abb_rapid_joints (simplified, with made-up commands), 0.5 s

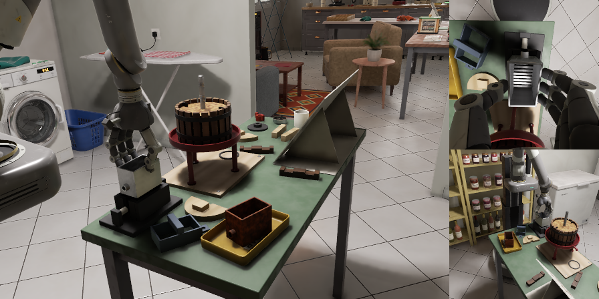R joints 29 30 39 130 -44 35 -65, 458 55 1062, 0 3 -100, -6 100 3, 58, tips 0 -42 176, 30 39 178, 0 39 178, -30 39 178. Torso joints 953. Base. Camera -202 -735 1495, 74 55 -38, 58 -81 -4
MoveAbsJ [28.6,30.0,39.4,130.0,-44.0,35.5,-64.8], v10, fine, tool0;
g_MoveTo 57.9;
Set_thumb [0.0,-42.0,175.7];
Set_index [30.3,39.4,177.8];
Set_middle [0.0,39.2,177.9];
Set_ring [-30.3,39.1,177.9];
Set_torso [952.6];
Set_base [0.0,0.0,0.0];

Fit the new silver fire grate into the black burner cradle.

MoveAbsJ [27.1,31.3,37.7,130.0,-45.3,34.0,-63.0], v30, fine, tool0;
g_MoveTo 43.0;
Set_thumb [0.0,-16.6,168.9];
Set_index [30.3,25.7,175.1];
Set_middle [0.0,25.5,175.1];
Set_ring [-30.3,25.4,175.1];
Set_base [-0.2,0.0,0.0];
